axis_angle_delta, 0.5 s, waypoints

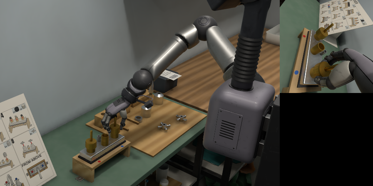R 466 -7 123, 0 -1 -100, 66 75 -1, 30, tips 12 18 104, 20 61 105, 5 61 105, -8 35 48. Base. Camera -210 1127 928, 41 -79 -45, -87 -49 7

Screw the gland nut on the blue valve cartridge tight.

position: 0.0 0.0 0.1; rotation: 0.01 -0.01 -1.00 58.9; gripper: 1.6; thumb: 0.4 1.7 -0.4; index: -0.1 -1.0 -0.2; middle: 0.0 -0.9 -0.2; ring: 0.0 0.1 -0.1
base: 0.0 0.0 0.0
